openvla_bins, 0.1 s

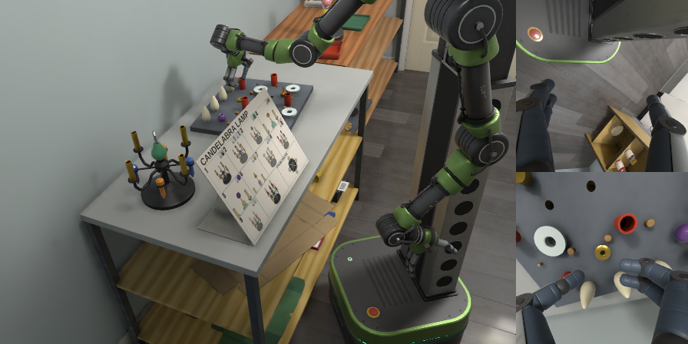R -77 -363 1952, 7 78 62, -57 54 -62, 44, tips 0 -31 130, 12 30 131, -12 30 131. L 550 281 1509, 45 65 61, 87 -46 -16, 126, tips 0 75 145, 12 -74 147, -12 -74 147. Base. Camera 1810, -7 -78 -62

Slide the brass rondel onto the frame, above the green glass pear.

129 135 134 128 128 128 89 128 128 128 128 128 128 128 128 128 128 128 128 128 128 128 255 128 128 128 128 128 128 128 128 128 128 128 128
